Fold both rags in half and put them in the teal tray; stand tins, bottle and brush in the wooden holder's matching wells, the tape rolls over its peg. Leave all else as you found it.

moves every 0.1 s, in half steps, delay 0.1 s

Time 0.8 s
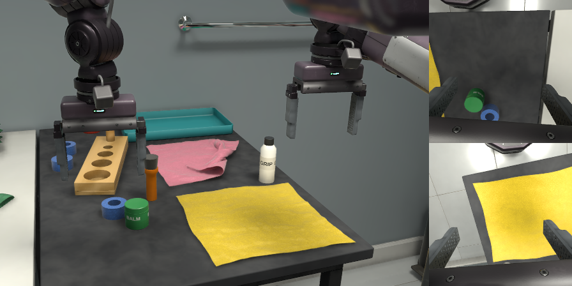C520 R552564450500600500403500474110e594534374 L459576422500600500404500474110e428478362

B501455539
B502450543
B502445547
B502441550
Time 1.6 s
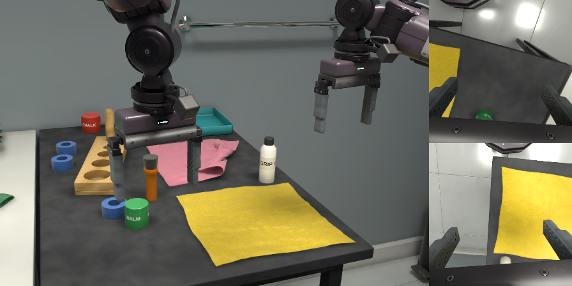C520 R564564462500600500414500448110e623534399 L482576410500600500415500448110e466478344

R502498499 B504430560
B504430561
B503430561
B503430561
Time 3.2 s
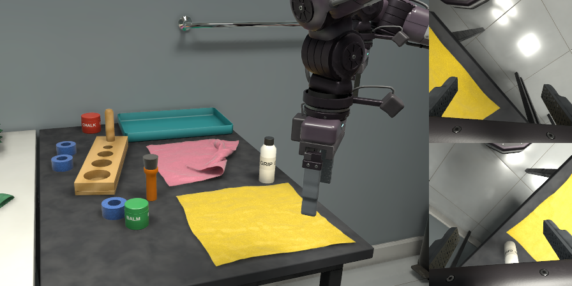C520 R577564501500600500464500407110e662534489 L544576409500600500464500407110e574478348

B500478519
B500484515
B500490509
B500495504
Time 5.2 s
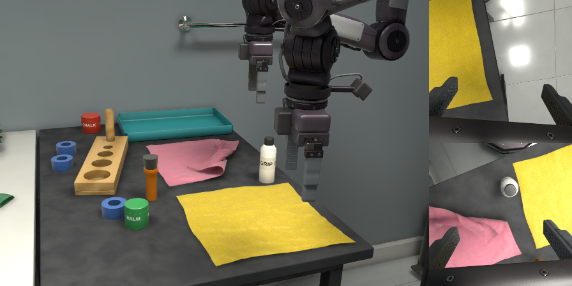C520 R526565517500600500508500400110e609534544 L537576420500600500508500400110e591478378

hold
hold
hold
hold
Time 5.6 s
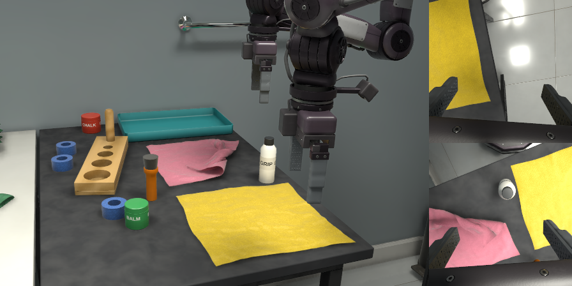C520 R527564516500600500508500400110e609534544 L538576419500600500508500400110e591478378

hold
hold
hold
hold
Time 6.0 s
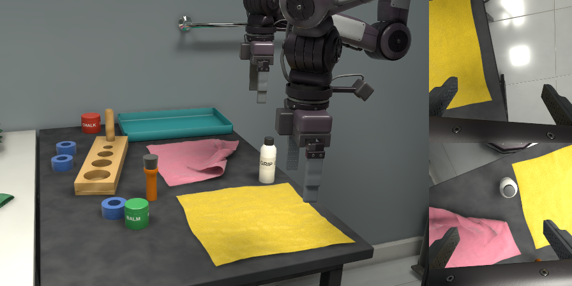C520 R527564517500600500508500400110e609534544 L537576420500600500508500400110e591478378

R501502502 L501500502
R501512504e496512499 L501512504e495514504
R501528504e496530499 L501528504e496532501
R501542504e496542499 L501540502e496544501
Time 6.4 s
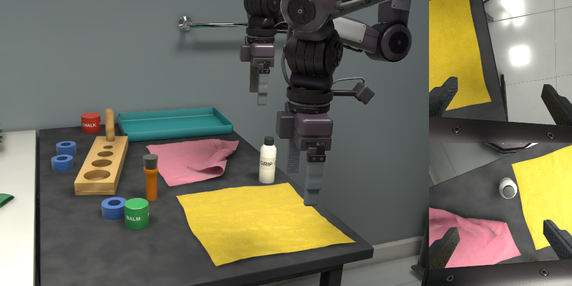C520 R527567517500600500508500400110e609535544 L538578420500600500508500400110e591479378

R503546501e496542499 L501544502e497546503
R503544501e496540501 L503544501e497544503
R503536501e496540499 L503536501e498540501
R503522501e494532496 L503520503e498528501
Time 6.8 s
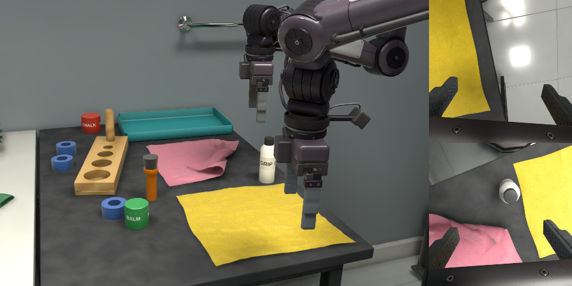C520 R527578517500600500508500400110e609546544 L537589419500600500508500400110e591491378

hold
hold
hold
hold
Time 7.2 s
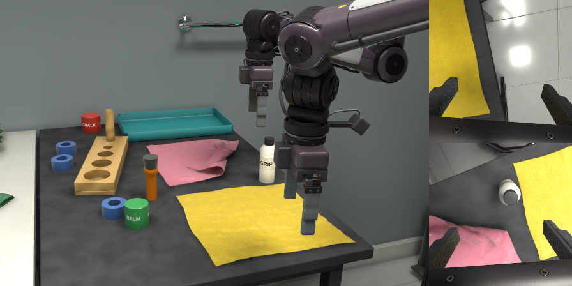C520 R527578516500600500508500400110e609548544 L537590420500600500508500400110e591492378

hold
R497504499504500505460 L500504506500512500460
R492510494508498512460 L501508515500526500460
R488516489513496519460 L501516523500544500460
R484522484515496527500 L499522530500560500460
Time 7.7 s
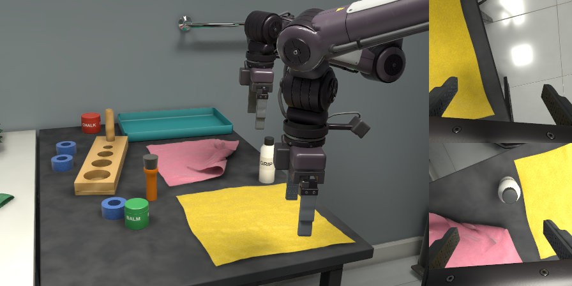C520 R526580515494600505509505401106e607548551 L537591421500600500494500400099e589493379

R483526482518498530460 L499526534498570501460
R483526480518498530462 L500528536499574503469
R482526479517500532500 L500528536501576502500
R482524477517500532500 L501528534500576500500e470506523
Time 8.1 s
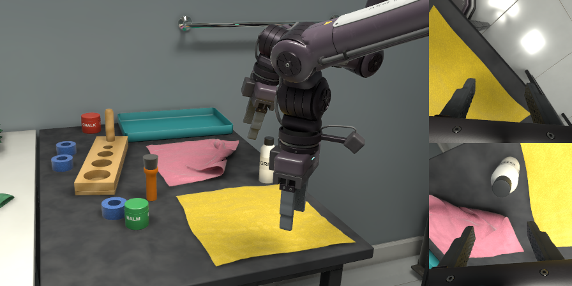C520 R522585511475595517508519402060e599546565 L537597428500600500450500413057e586495382

R484524478517502530500 L500526532500572500500
R484524478515502531500 L500522532500566500500
R484526478512498530500 L502516525500550500500
R486524477511492526500 L501510516500534500500
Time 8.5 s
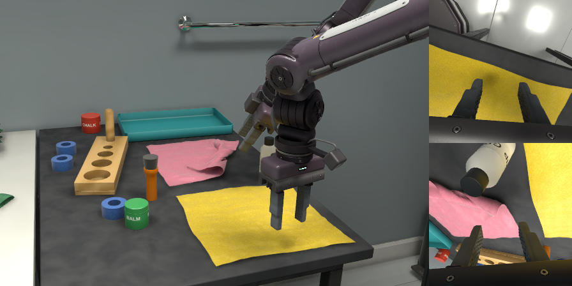C520 R517591506450581530499534406046e575535572 L536603435500600500410500456046e579497387

R490522476503470509500 L503504508500518500500
R494518477497448492500
R500516481495436480500 L503498503
R502512482497432473500e516498535
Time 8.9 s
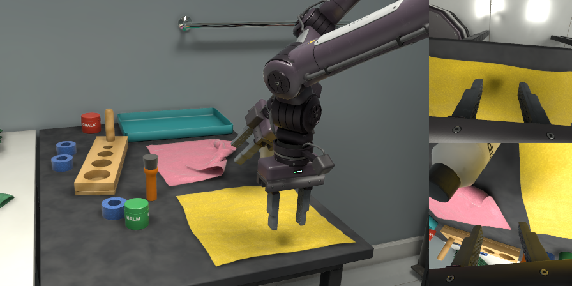C520 R515596500441579516523536410046e570530577 L536604436500600500406500467046e578498388

R503512484499432473500e513500521
R505512484501434472500e504500507
R506512485506434473500
R506512487510434473500
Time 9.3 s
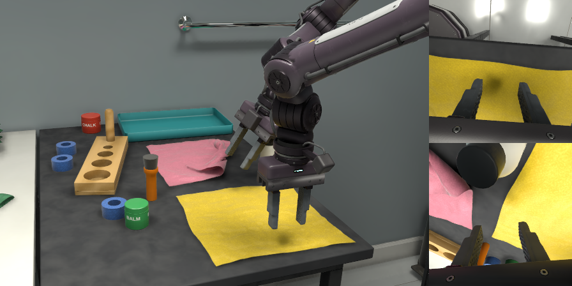C520 R515599497455589493566528431046e572530580 L536604437500600500406500467046e578498388

R507510489513436475500
R506510492515436476500
R506510494518436477500
R505508496518438479500
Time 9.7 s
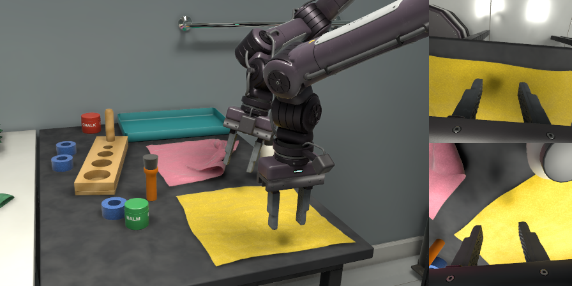C520 R516602494479596485595517474046e566527573 L536604437500600500406500467046e578498388

R505508496520442483500
R504508499521446487500
R503504501518458492500
R503500501513472496500
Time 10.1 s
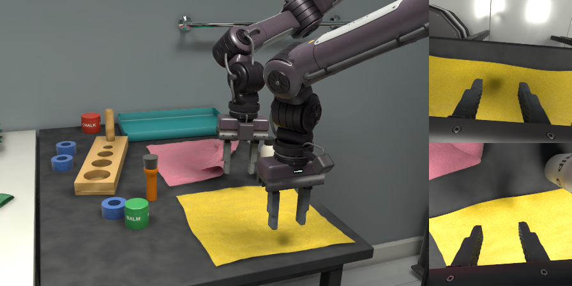C520 R516604493497600494598504520046e557521560 L536604437500600500406500467046e578498388

R503500501506486498500
R501500504502496499500
hold
hold
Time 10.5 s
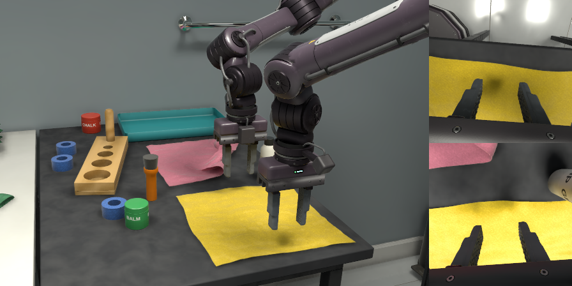C520 R516604493500600500594500533046e555519554 L536604437500600500406500467046e578498388

hold
hold
R503498503
R505496503 L503496503
hold
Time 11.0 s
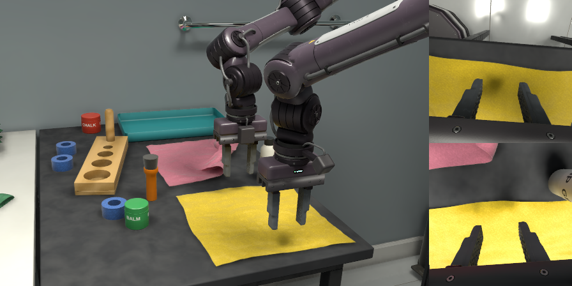C520 R516604493500600500594500533046e555519555 L536604437500600500406500467046e578498388

hold
hold
R502514506 L501514504
R500532506 L499532504501500502500
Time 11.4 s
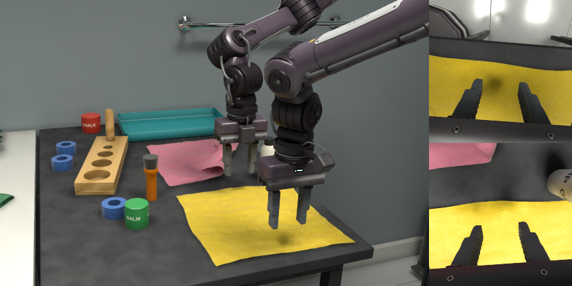C520 R517604493500600500594500533046e555519555 L536604437500600500406500467046e578498388

R501544508 L499544504
R501546508 L499546504
R503538508 L500538506498502501500
R501526504 L501524504
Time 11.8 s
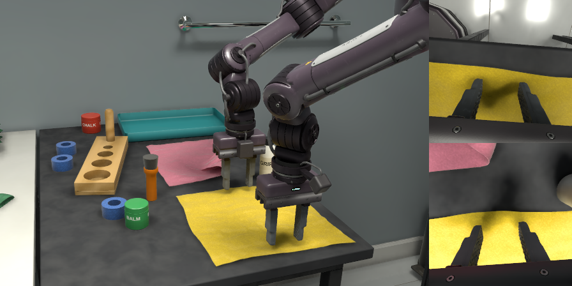C520 R516614495501600500594499533046e556521553 L536614438500600500406500467046e578502391

L501510502
R503502501
R503498503 L503498503
L503498503
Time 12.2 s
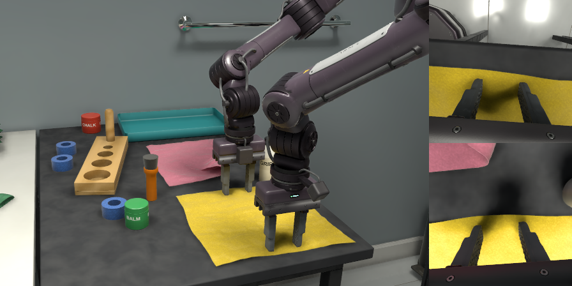C520 R516617495500600500594500533046e557521552 L536617438500600500405500468046e577504393

hold
hold
R503502501 L501502502
R503504501 L501504502
hold
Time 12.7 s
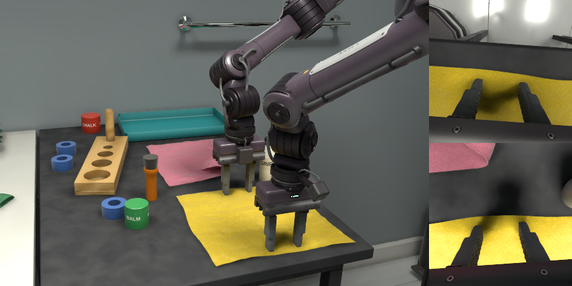C520 R516617495500600500594500533046e557522552 L536617438500600500405500468046e577504393

R503504501
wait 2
R503504501500502500490 L501504502501500502490
R504504499500502500490 L501504504501500502490
R504506499500500500490 L501504504500500500490
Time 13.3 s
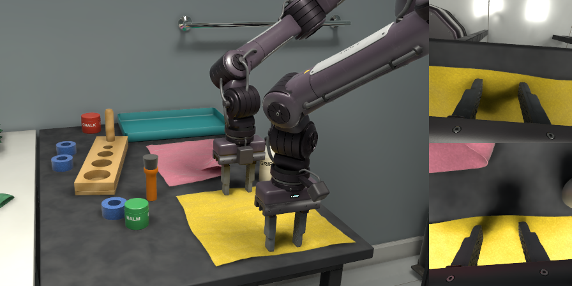C520 R516617495500600501595500533046e557521552 L536617438500600500405500468046e577504393

L500504506
R505504496 L499504504501498502490
R506504498498500501490 L499504504501500502490
R505504496497500499490 L500504506501500502490
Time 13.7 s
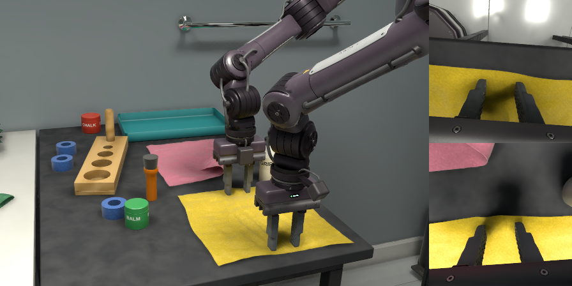C520 R516617494499600501594500533037e557522552 L536617438500600500405500468037e577504393

R505506496499500498490 L498504507501500502490
L497504505501500502490
R504504501500500500490 L499504503501500502490
R504504501498500501490 L499504503501498502490
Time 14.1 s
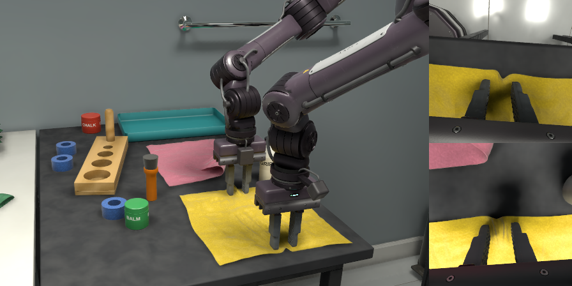C520 R517617494500600501594500533021e557521551 L536617439500600500405500468027e576504393

R503506501498500501490 L499504503500498500490
R503506501499500498491 L499504503500500500491
R501504502500500500495 L501504502501500502491
hold
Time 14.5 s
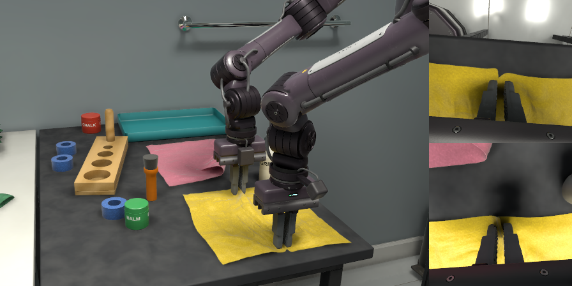C520 R517617493500600500594500533002e557521551 L535617439500600500405500467008e576504394

L503504501500500500495
hold
hold
hold
R502490506 L504490499
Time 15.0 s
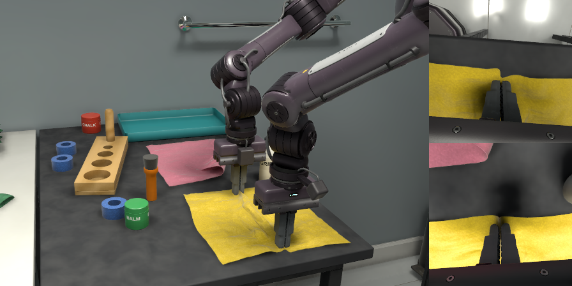C520 R517617493500600500594500533002e557522551 L535617439500600500406499467001e576504394

R502472506499502498500 L503472497e499482490
R500446506 L501448497e499470484
R502428506 L504428499500500500500
R503416503e480472515 L504416501
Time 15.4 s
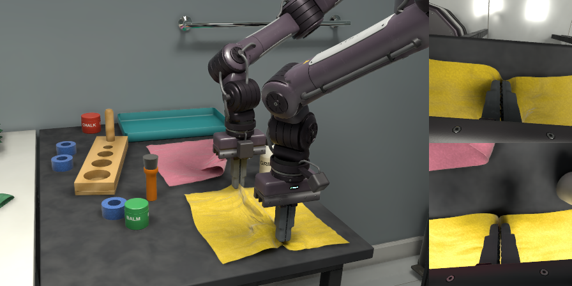C520 R516611494501600500595499532002e556521554 L535611438500600500406500467001e577501391

R503410503e470456512 L504410501
R501408502500500500500e458432514 L502410499
R501410502e449406513 L500410500
R501410504e453398512 L503410501
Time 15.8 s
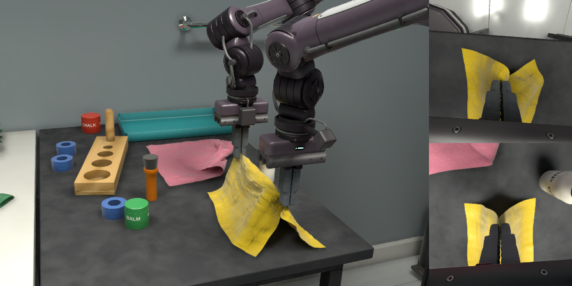C520 R516590494500600499595500532002e547506560 L536590438499600500405499467001e579490385

R501408504e464402506 L503410503e495448491
R502408506e473406503 L503410503e487430494
R503408503e479406501 L503408501e494420500
R503410503e487412498 L503410501e496420501
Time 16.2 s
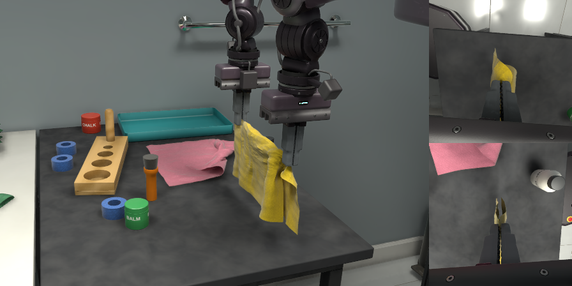C520 R516572494500600500595500532002e542490562 L536572438499600500406499467001e579481383

R501414504e493418498 L503414501e497424505
R501430504e497434497 L503430501e500438506
R501448504e501454496 L503450501e500454506
R503474503e501476496 L503474501
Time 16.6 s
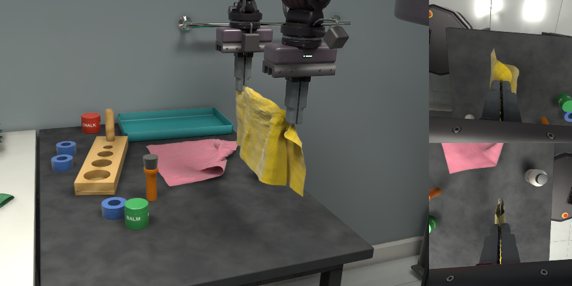C520 R517553494500600500595500532002e540470562 L536553438499600500406499467001e580462383

R501492502e500492494
R501500502e499504492
L501498502
hold
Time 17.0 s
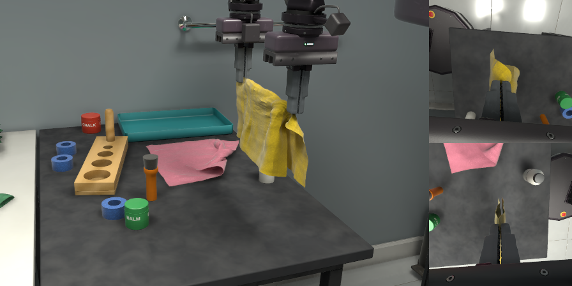C520 R516551494501600500595500532002e540470562 L536551438500600500406500467001e580461383

hold
B502497494
R503498503 B506489479
B510479462
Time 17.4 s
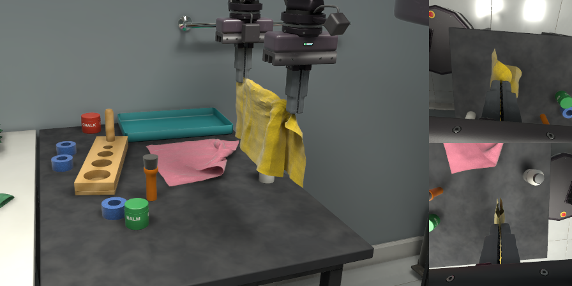C520 R516551496500600500595500531002e541470567 L535551440499600501405500469001e576462386

B514471448
B516466438
B517465435
B516467440
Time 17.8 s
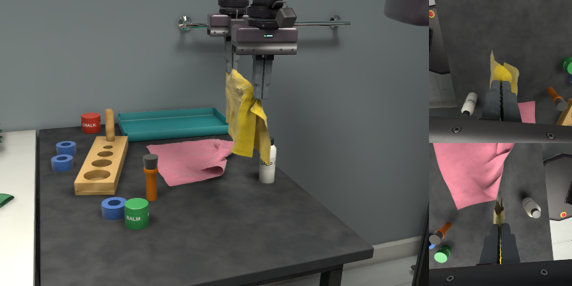C520 R510551524501600500598500517002e545470589 L521551466500600500402500482001e556461406

L509498489500500500500 B513472450
L508498487 B509480464
B504491481
B504499491
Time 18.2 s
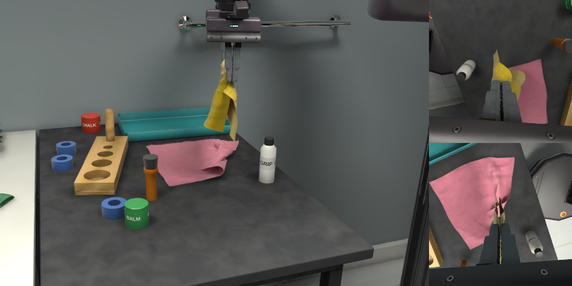C520 R510551559500600499600500501002e553470615 L510551499500600500400500499001e535461432

B509504486
R499500496502500499500 B519507471
B528509456
R492506513 B535510446
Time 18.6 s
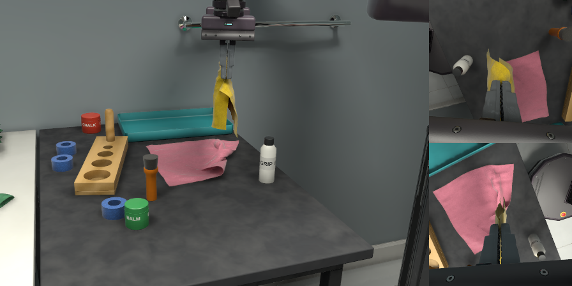C520 R508550561500600500600500497002e553470617 L506550502500600501400500503001e527462436

B539510440
B540510438
B538510441
B534510447
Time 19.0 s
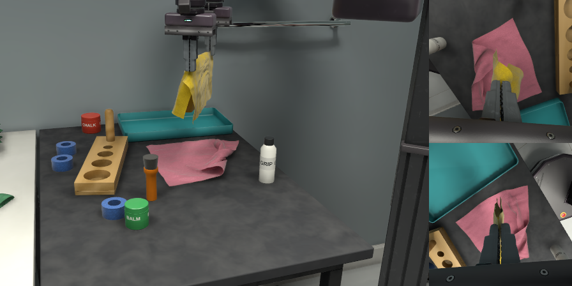C520 R497552586501600500597499477002e554470632 L483551529500600500403500523001e488461461

B528508456
B520506468
B510503483
hold
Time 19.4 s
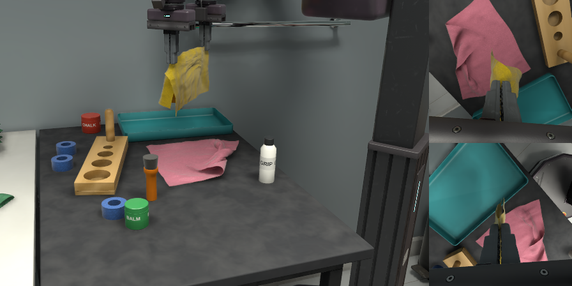C520 R494551600500600500594499466002e555470638 L473551544500600500406500534001e474461473

hold
hold
hold
hold
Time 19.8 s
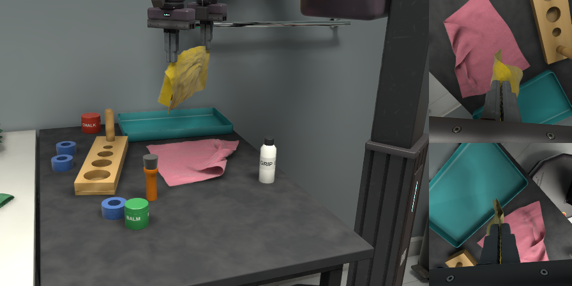C520 R495550600500600500594500465002e556470638 L474550545500600500406500535001e473461474

hold
hold
hold
hold
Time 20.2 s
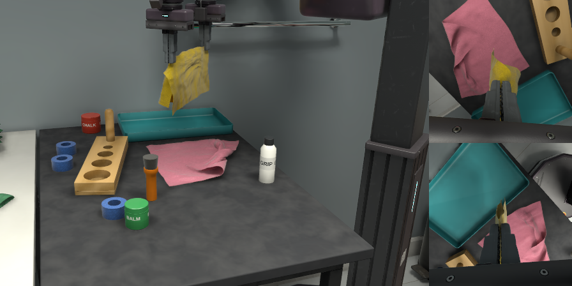C520 R494551601501600500594499465002e555470638 L473551545500600500406500535001e472462475

hold
R509498503501512502500e503492503 L490498514500512500500e497490522
R517498507501526504500e511480509 L472498530501526502500e496476539
R526500508504540505500e516470511 L456500551502540506500e495478553
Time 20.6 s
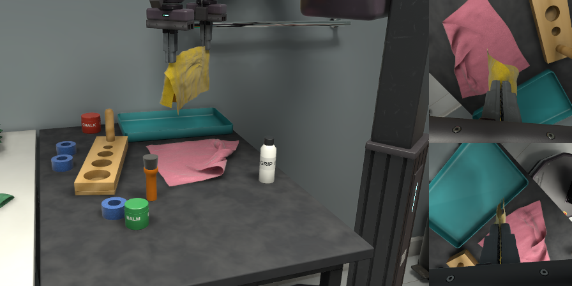C520 R495551601500600500591501459002e557467639 L471551547500600500409500541001e472459478

R532506508507550508500e518462509 L444506565505550509500e493488555
R531518504508554512500e509462501 L445518574511556513500e493508555
R527530497513554514500e497470491 L447530575513556514500e492522545
R523544492515552514500e478496478 L453546573518550515500
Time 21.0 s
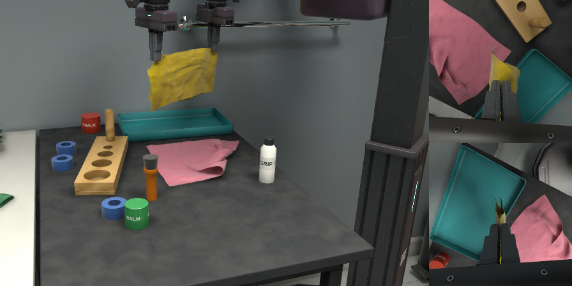C520 R500553602494600506573508432002e560461641 L460553559495600505427493568001e471458486

R516556492519548513500 L460558570522546514500
R511566494522542514500 L467566566523542513500
R506568498523536511500e449536450 L471568565523536513500
R498560520522526509500e455518448 L477560569525526513500
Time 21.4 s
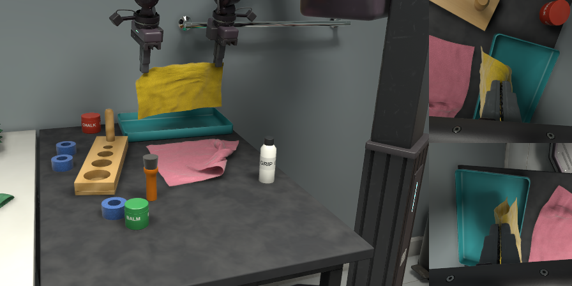C520 R504567601489596525540527413002e550466632 L450567577490597524460474588001e469468494

R491544541522516509500e470512462 L478544573527516510500
R485530562522508509500 L479532577524508509500
R483522573522504509500 L479522581524502509500
R481518580522500508500e498524501 L479516581524500509500
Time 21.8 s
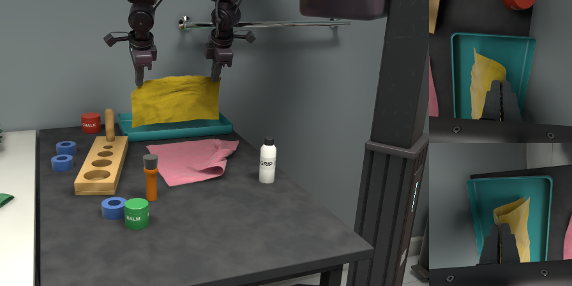C520 R501576609487590541529543414002e546468626 L445576590487591540472458586001e470475499

R478516579523500507500 L478516579523500507500
R479516577522500508500 L479516575523500507500
R483518567519500506500 L481518568522498508500
R489526542515500506500e497538492 L489526542516498505500
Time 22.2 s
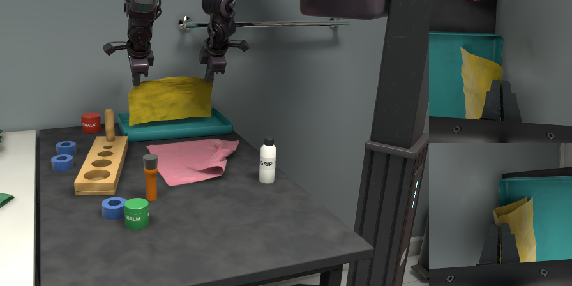C520 R495580626482582555525558422002e546473626 L439580608483582555475443578001e471483508

R499536511509500503500e497550492 L500538513509498503500
R508542487e496548487 L508544485503500501500
R513544470497500499500 L511542469497500499500
R514542459493500498500 L514542459495498497500
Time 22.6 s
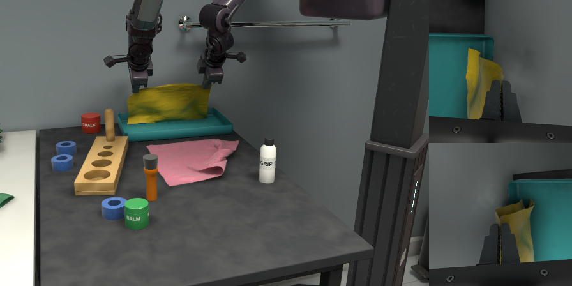C520 R494589630480577561524564427002e545483623 L438589612481578560476437574001e474492510

R515540457491500499500e501540491 L517540456493500498500e503512495
R517540456491500497500e507544496 L517540456491500499500e503508495
R518540458491500497500e506540492 L515538457491500499500e503512495
R518538458491500499500 L517538456491500497500e503514495
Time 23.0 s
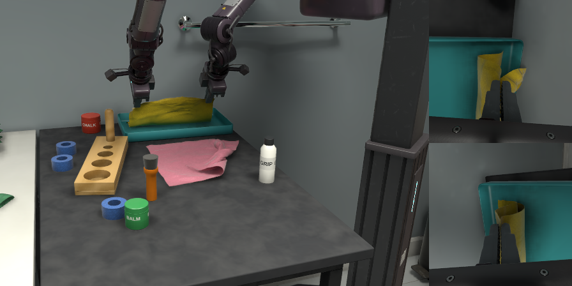C520 R497598622482581556525559423002e545489622 L441597604482580556475441577001e474493508

R517538456491500499500 L517538456491500497500e504514492
R517538456491500497500 L517538456491500497500e503516497
R516538459492500496500e506534485 L515538457493500498500e503514497
R515534463493498498500e509536490 L513532462493500498500
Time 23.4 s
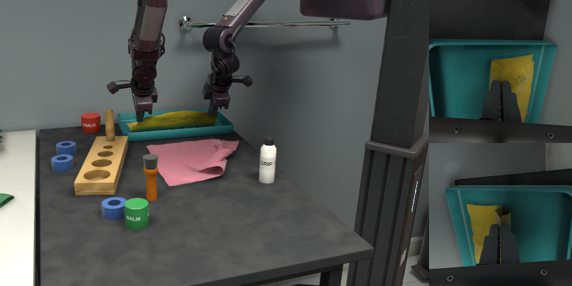C520 R500606612484585551526553419002e546496619 L444607594484585551474447581001e474496506

R513528468493500498500e510530492 L513526470493500498500
R509514482 L509514482
hold
R503498501 L502498499
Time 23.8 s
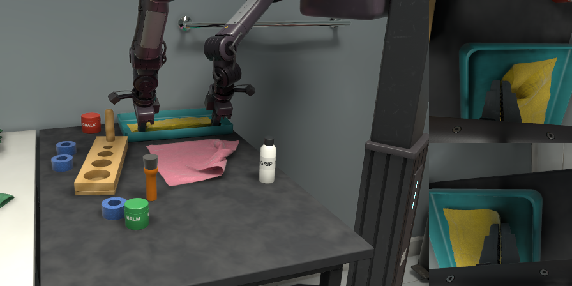C520 R502613606485587547527549417002e547502617 L446613587485587547473450583001e474497504

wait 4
L503496501
hold
hold
hold
R504498501500500500515 L502498499500500500516
hold
R503498501
